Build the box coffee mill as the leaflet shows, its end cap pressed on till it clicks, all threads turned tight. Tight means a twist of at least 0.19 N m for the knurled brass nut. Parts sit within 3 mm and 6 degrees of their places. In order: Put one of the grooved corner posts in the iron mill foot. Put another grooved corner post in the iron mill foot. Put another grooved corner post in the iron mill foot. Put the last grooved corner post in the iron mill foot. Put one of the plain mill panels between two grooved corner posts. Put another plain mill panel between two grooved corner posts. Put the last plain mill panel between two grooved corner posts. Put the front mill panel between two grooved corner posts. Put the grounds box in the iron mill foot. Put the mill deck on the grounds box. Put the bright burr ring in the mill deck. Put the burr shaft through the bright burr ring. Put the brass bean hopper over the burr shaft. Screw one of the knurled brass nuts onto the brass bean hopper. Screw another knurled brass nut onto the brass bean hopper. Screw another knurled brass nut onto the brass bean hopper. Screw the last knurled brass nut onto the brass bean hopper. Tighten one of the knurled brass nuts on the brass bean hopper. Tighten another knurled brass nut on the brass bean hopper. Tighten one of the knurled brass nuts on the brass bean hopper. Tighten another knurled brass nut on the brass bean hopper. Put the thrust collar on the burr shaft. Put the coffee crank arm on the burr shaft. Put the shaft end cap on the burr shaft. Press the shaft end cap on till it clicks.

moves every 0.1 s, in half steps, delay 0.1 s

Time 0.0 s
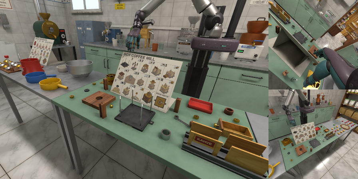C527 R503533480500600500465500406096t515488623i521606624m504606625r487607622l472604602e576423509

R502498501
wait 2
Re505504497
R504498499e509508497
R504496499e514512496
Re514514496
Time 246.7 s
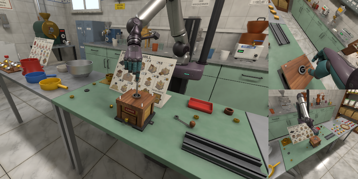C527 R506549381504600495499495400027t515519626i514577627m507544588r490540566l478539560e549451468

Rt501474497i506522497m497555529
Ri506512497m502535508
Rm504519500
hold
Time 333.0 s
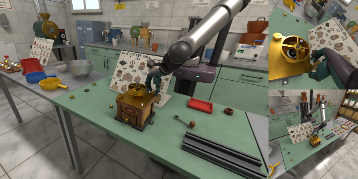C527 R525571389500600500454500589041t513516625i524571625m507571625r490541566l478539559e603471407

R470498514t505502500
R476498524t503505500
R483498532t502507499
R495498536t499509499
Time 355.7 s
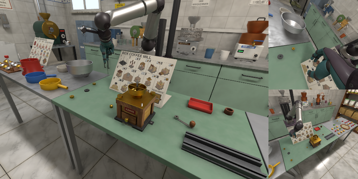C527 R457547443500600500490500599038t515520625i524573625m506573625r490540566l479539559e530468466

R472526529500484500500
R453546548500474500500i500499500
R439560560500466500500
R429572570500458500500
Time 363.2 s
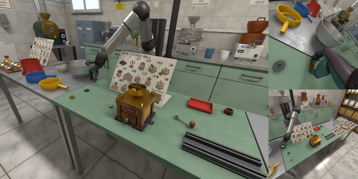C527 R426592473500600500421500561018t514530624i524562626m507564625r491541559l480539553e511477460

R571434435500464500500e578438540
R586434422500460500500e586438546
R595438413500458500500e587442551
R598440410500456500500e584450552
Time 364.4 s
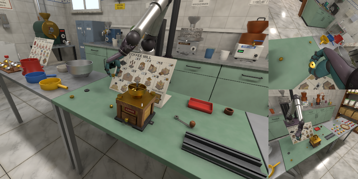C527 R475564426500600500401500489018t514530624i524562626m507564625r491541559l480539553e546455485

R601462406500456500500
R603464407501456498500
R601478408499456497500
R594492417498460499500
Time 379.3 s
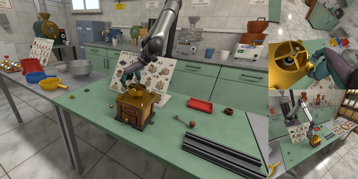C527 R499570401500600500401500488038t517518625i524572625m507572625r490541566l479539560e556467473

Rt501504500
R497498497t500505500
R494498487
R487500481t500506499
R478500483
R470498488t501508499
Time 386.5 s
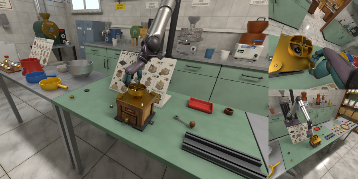C527 R502570401500600500414500450023t515529624i523567625m506567625r490540565l478539559e552460479

Rt503529488i498485495m499485494l501501497
Rr500500497
Rr500500497l501501498
Rl500500498
Rt502527489r500500497l500500498
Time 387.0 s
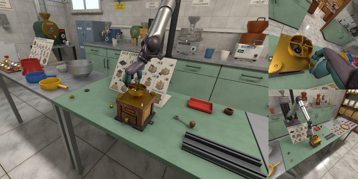C527 R503570401500600500414500450016t516532623i523563624m505563624r490540561l479540555e552460479

R499500504500504500500r500501497l500500498
R499500504500528500500
R497500503500554500500r500501498l500501498
R497500501500574500500
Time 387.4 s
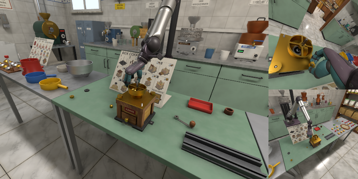C527 R503570401500600500410500457016t515532623i523563624m505563624r490541558l479540553e554462477

R497498503500582500500
R499498504502582501500r499501499l500501499
R498500506502582501500
R498500506502582501500
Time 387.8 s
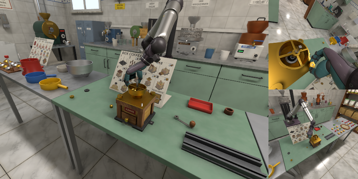C527 R503570401500600500400500504016t512533623i523562624m505564625r490541557l478542551e559471470

R498498508500578500500t507527489r500502499
R498498508500546500500
R498498508501510498500
R499498508501490498500t510527489m500486494
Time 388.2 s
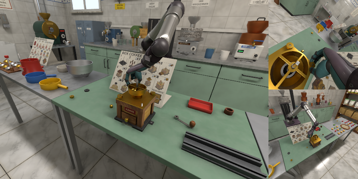C527 R502570400499600500408500540015t511533623i524562624m506564625r490543556l478542551e559476465

hold
hold
hold
R498498506502468501500t507521492i498492497m500490495e496478518
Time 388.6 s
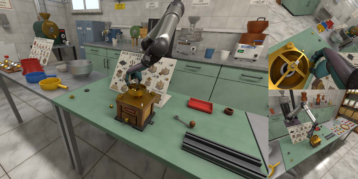C527 R502570401500600500407500535016t512532623i524562624m506564625r490543556l478542551e559475465

R498498506500434500500t502507498i499497499m500496499
R498498506500410500500t500499500i500501500m500501500
R499498504500404500500t498497500i500503500m500504500
R499498502500402500500
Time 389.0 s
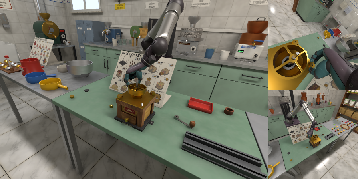C527 R502570401500600500400500499020t515530624i524564625m506564625r490543556l478542551e557467473

R501498503500406500500m500503500
R501498503498432499500i500499500m500500501
Rm500499500
R501498503
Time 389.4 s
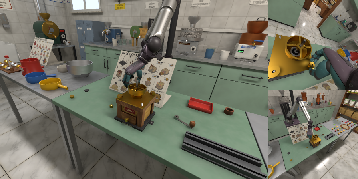C527 R502570401500600500412501452023t512528624i524565624m506567625r490543556l478542551e552461478

hold
hold
Rt503503501i500498501m500497501r500497510l501497509
hold
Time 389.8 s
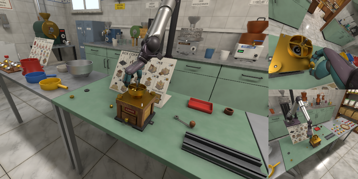C527 R502570401500600500413500450022t512528623i524565625m506566624r490543556l478542551e552460479

Rt503503501i500497501m500496501
Rt502505499i499498499m500498499l500500502
Rt502517494i499493497m500493496r500500499l500501498
Rt503527489i498487495m499488494r500500497l501500497
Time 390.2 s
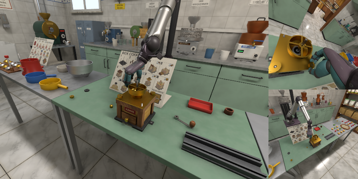C527 R502570401500600500413500450019t514530624i524564625m506564625r490540565l479539559e552460479

Rt503529488i498486495m499486494l501500497
Rt503529488i498485495m499486494r500500497l501501497
Rr500500497l501500498
R499500502l500500498
R499500502500504500500r500500497l500500498
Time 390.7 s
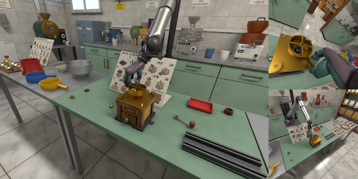C527 R503570401500600500413500450016t514532624i525562625m505563625r490540561l479540555e552460479

R499500502500526500500t502525490i497489496m500488495l500500498
R497500503500552500500t501519493i497491497m501491496r500501497l500501498
R497500503500572500500l500501498
R499500504502580501500t503521493m500490496r500501498
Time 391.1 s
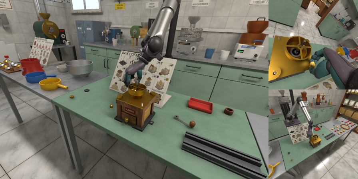C527 R502570401501600500404500473016t511532623i524562625m506564625r490541558l479540552e556464475

R498498506502582501500t506524491i498489496m499488495r500501499l500501499
R498498506502584501500t508526490i498488496m499486494l500501499
R498498508500584500500t511527489m499485494r499501499
R500498506500578500500r499501499
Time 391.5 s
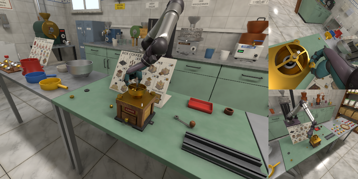C527 R502570401500600500403500522014t506534623i525561625m506564625r490542557l478542551e559473468

R500498506500544500500t514527490i497488496
R499498502500508500500i497486495r500501499
R499498502501488498500t515526489i496485494m500490495
hold
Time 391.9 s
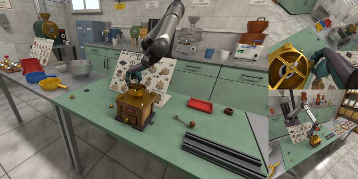C527 R502570401500600500407500537012t507535623i525562625m505560624r490543556l478542551e559476465

hold
R498498499500500500500
Rt515526489i497483493m501491496
hold
Rt512520493i497487496m500493497
Rt504507498i498496499m499497499
Rt499499500i499502500m499501500
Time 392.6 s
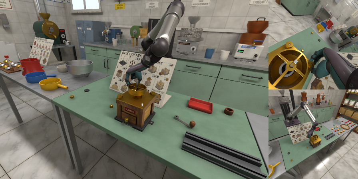C527 R502570401500600500407500536013t508534623i525563625m506560624r490543556l478542551e559475465

Rt500497500i500503500m500503500
R499498502t501496500i500505500m500505500
Rt505487501i500511500m500512500r500498504l500498504
Rt508486501i499507500m501513501r500499503l500499503
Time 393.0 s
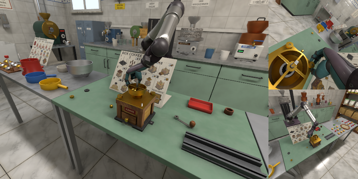C527 R502570401500600500407500536021t507530623i525567625m505565624r490543556l478542551e559475465

Rt507491501m501506501r500498507l501498506
Rt504498501r500499504
Rl500500503
Rr500500502l500500502
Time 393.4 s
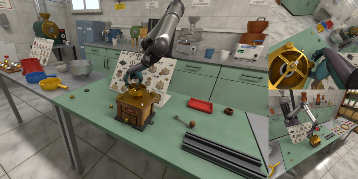C527 R502570401500600500407500536039t514519624i524573625m506573625r490540562l479539557e559475465

Rr500500502l500500502
Rr500500502l501499502
Rr500500502
Rr500500502
hold
R499494502
R499474502
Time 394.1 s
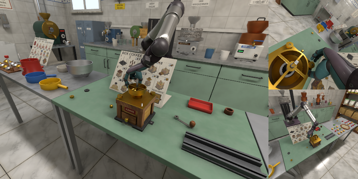C527 R502570401500600500407500536038t514520625i524573625m506573625r490540566l479539559e559475465

R499452502
R499438504
R499440504
R499458504
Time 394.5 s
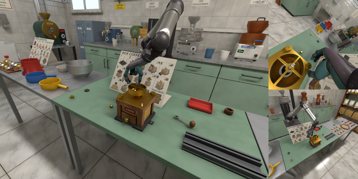C527 R502562401500600500407500536038t514520625i524573625m506573625r490540566l479539559e558471468

hold
R499494502
hold
hold
R477504507500498500500t501502500
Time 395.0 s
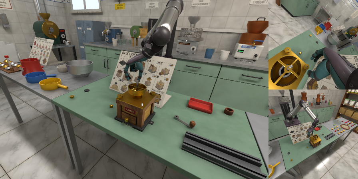C527 R502559401500600500407500536038t514520625i524573625m506573625r490540566l479539559e558471469

R450508511500496500500t501501500
R416516519500492500500
R392522524500490500500
R375526529500488500500
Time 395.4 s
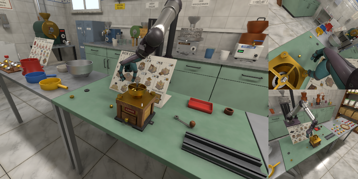C527 R490562403500600501405500532037t515521625i524573625m506573625r490540566l479539559e553470468

R367528529498486499500
R364528530498486499500
R364530530497486501500
R364530530499486502500
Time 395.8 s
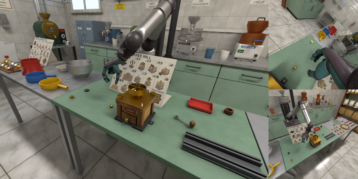C527 R467567408501600500403501524037t515521625i524573625m506573625r490540566l479539559e542471464

R364532530499486502500
R364532530500486500500
R364534530498486499500
R364534530497486501500
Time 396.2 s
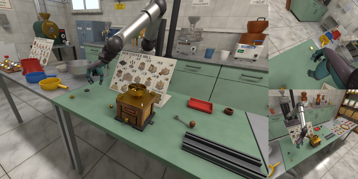C527 R443573413501600501401501516037t515521625i524573625m506573625r490540566l479539559e528474460

R364538530497486501500
R367540529499486502500
R369546528500486500500
R378554526499488502500
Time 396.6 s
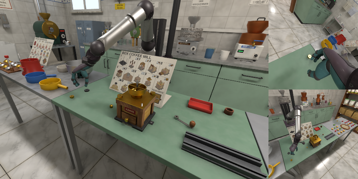C527 R420580418500600501400500507037t515521625i524573625m506573625r490540566l479539559e510479458

R393560525497488501500
R427562517497490501500
R462558509
R486538504
